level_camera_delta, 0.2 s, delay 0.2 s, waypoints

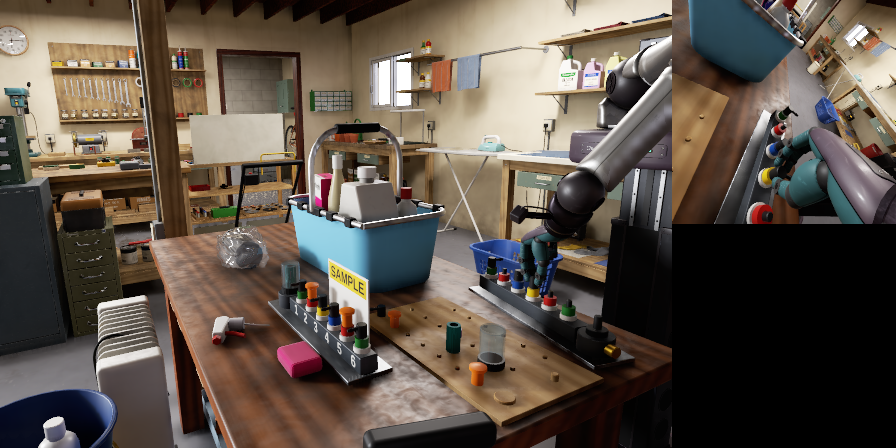R 420 343 923, 4 100 3, -9 -3 100, 12, tips 15 33 124, 24 60 125, 6 60 125, -10 43 56, -22 42 51. Base. Camera 435, -1 22 97, 100 3 0

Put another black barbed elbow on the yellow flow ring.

R499496500500500500512t500493500i500507500m500507500r500499502l500499502 B500500500
